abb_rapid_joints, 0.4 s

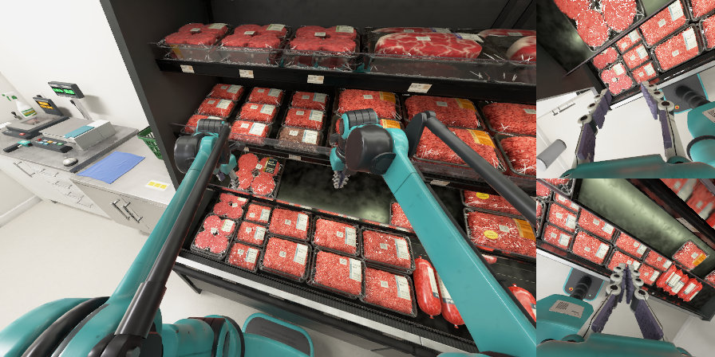R joints -14 5 87 -9 77 -2, 542 -88 1336, 25 -9 -96, 27 -95 16, 2. L joints 15 -5 94 -2 75 -32, 477 309 1295, 24 10 -96, -27 -95 -17, 58. Torso joints 266. Camera 52 24 1778, 69 20 -69, 28 -96 0
T_ROB_R: MoveAbsJ [-14.2,5.2,86.9,-8.8,76.9,-1.5], vmax, fine, tool0;
T_ROB_R: g_MoveTo 1.7;
T_ROB_L: MoveAbsJ [15.2,-4.8,94.1,-2.1,74.8,-32.1], vmax, fine, tool0;
T_ROB_L: g_MoveTo 58.3;
Set_torso [266.5];

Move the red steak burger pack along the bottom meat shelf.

T_ROB_R: MoveAbsJ [-24.7,7.1,104.8,-17.8,66.8,-3.9], vmax, fine, tool0;
T_ROB_R: g_MoveTo 0.0;
T_ROB_L: MoveAbsJ [25.5,0.2,110.9,4.7,61.2,-59.7], vmax, fine, tool0;
T_ROB_L: g_MoveTo 0.0;
